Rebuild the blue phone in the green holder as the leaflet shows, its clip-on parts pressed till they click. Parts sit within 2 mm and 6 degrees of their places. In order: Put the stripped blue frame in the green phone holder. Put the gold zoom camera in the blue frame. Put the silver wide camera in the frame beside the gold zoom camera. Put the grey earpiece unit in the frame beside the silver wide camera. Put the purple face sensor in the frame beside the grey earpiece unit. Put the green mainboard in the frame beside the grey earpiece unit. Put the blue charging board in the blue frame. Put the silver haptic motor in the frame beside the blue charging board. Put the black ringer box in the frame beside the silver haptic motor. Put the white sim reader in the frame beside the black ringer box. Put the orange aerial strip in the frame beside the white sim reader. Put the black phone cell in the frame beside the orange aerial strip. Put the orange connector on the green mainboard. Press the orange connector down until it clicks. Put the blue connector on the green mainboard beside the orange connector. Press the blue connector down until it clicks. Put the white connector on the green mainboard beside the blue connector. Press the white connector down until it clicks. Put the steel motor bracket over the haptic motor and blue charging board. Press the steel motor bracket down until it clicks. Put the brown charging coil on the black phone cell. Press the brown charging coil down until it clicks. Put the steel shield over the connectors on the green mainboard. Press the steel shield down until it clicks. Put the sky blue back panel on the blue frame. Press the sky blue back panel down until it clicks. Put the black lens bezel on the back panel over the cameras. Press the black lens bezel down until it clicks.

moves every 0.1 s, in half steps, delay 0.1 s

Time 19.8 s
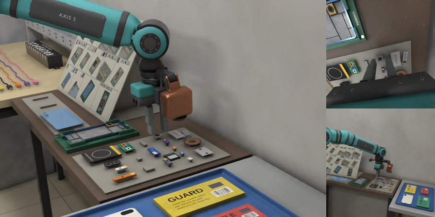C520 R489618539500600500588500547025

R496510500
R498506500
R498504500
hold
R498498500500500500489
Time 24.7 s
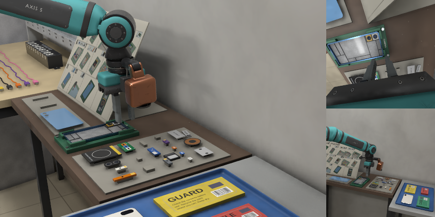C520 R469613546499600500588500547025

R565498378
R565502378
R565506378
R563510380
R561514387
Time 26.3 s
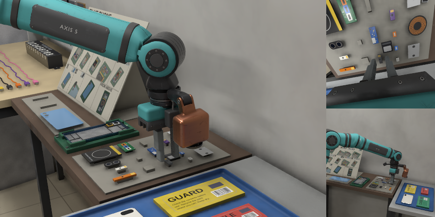C520 R494619501500600500588500547025

R496506500
hold
R498500500
hold
R498498500500500498483
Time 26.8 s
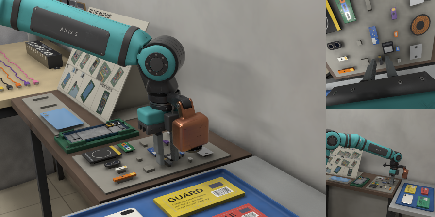C520 R494621501500600500588500547025

hold
hold
hold
hold
R498496500500500500497
R498496500500500500507
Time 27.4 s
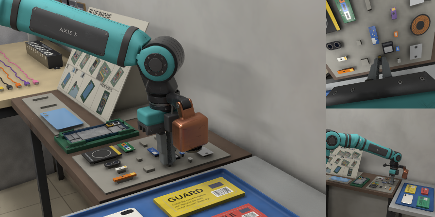C520 R494621501500600500588500547009

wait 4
R498490500
R496482504
R489472517
R478468539
R460470568
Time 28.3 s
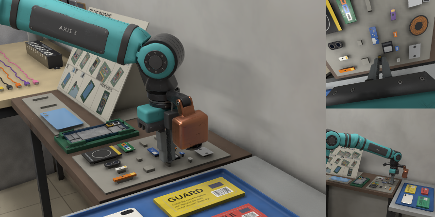C520 R494619502500600500588500547009

R446474595
R437480612
R433484620
R433490624
R433492624
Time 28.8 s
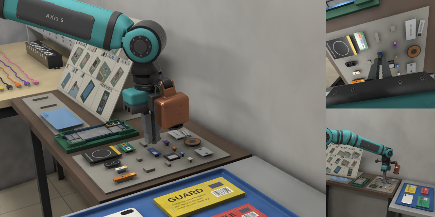C520 R484614519500600499588500547009

R431496624
R431498622
R433502618
R439506611
R451512589
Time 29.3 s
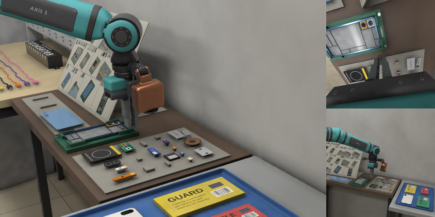C520 R471614544500600499588500547009

R462518566
R476518539
R487516519
hold
hold
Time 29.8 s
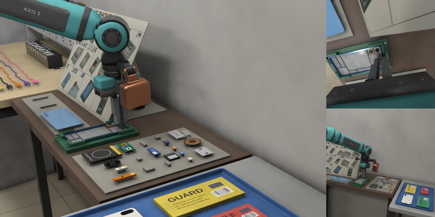C520 R464618557500600500588500547009

hold
hold
R498500500
R498502500
hold
R498502500500500500510
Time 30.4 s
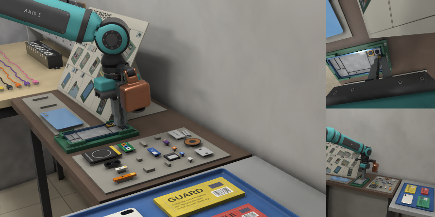C520 R464619557500600500588500547009

R496500500500500500504
hold
hold
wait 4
R498492500
R500484500
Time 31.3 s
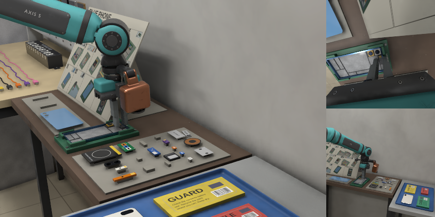C520 R464619557500600500588500547013

R504476494
R513470485500500500513
R534468464
R555470443
R574476426
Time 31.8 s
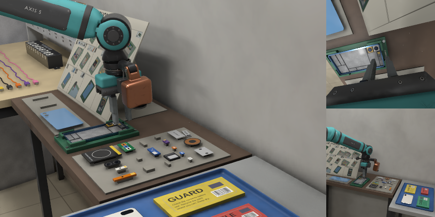C520 R466615555500600500588500547026

R583486417500502500500
R587496413
R587504413
R581512419
R570518428
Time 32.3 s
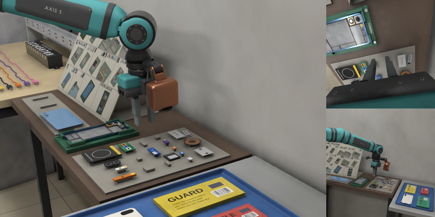C520 R483613540499600500588500547026

R551524447
R532524466
R515518483
hold
hold
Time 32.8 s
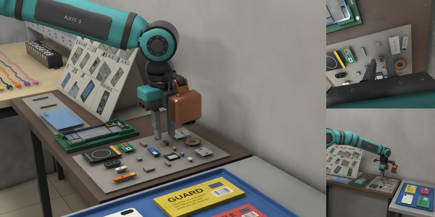C520 R493618529499600500588500547026

hold
hold
R498502500
R498506500
R498508500
R498508500
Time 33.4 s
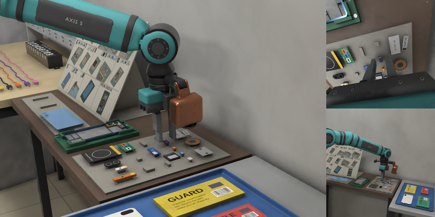C520 R494619529500600500588500547026

hold
R496502500
hold
R496498500500500500482
R498498500
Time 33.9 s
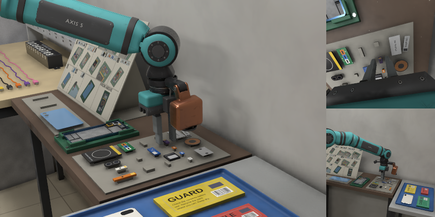C520 R493621529500600500588500547026

hold
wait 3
R498490502
R496482502
R487472511
R473466520
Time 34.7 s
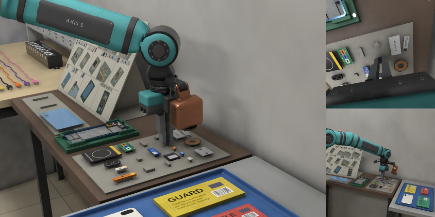C520 R494620529499600500588500547009

R449466541
R428470560
R414478573
R407484581
R409494579500498500500
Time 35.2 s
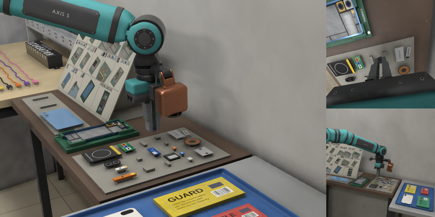C520 R484614537500600500588500547009

R416502571
R433512556
R452518539
R471520522
R485516511
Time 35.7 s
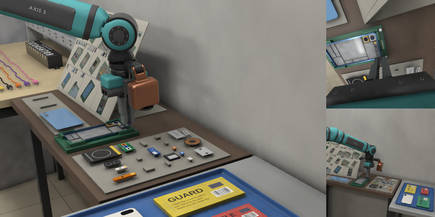C520 R469615550500600499588500547009

R494510504
hold
hold
hold
hold
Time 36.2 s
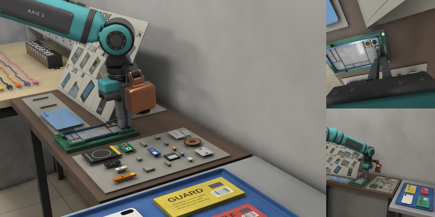C520 R467618552500600500588500547009

R496498500
hold
R496500500
R498500500500500498504
R498500500
hold
R498498500500500500500
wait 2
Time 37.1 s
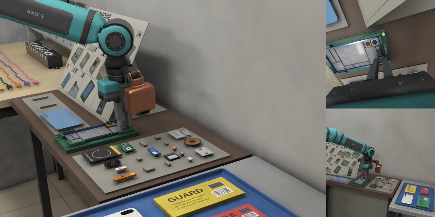C520 R467619552500600500588500547013

R498492500
R496484498
R497472488
R500464470500500500516
R504466434
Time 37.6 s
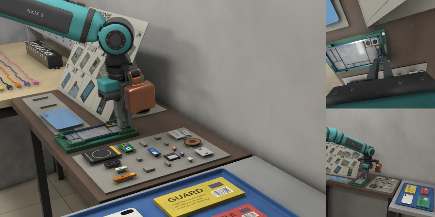C520 R467617551500600500588500547013

R508476398
R507496376
R507514378
R506528404
R504534438
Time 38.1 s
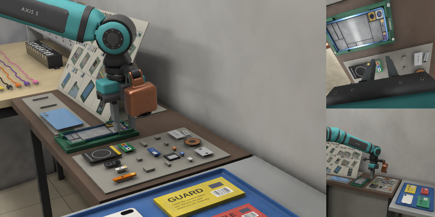C520 R469614533500600500588500547029

R500526468
hold
hold
hold
hold
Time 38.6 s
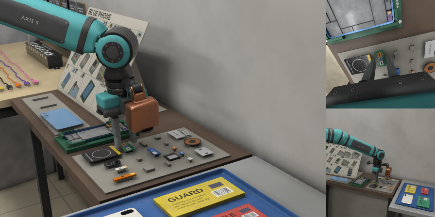C520 R469619525500600500588500547029

R498502500
R498506500
R498510500
R498508500
R498506500
hold
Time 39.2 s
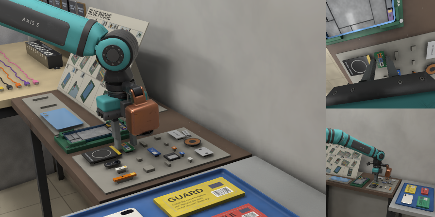C520 R469621525500600500588500547029

hold
hold
R498498500500500500495
hold
hold
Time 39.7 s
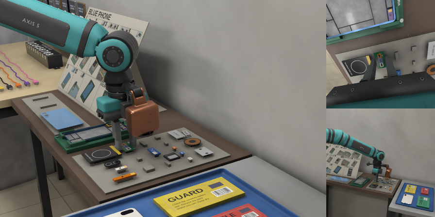C520 R469621525500600500588500547026

hold
R498498500500500500497
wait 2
R496490500
R496482502
R491470516
R486462537
R476464571
R468468600
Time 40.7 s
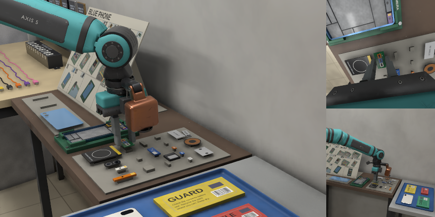C520 R469618527500600500588500547026

R463482616
R463494618
R468508596
R476518571
R486520539
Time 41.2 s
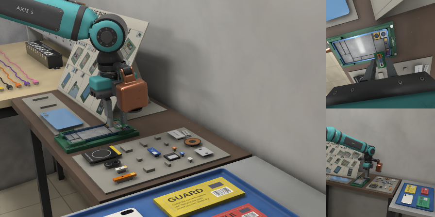C520 R462615548500600499588501547026

R491516519
R496510508
hold
R498500500
hold
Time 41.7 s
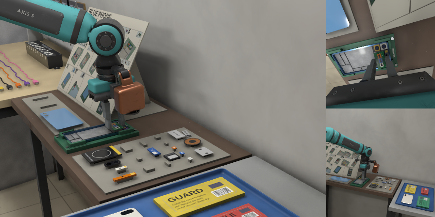C520 R461618553499600500588501547026

hold
R498500500
R498502500
hold
R498502500500500498504
hold
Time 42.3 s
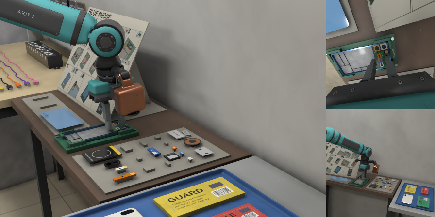C520 R461619553499600500588501547026

hold
hold
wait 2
R498492500
R498486498
R505476490
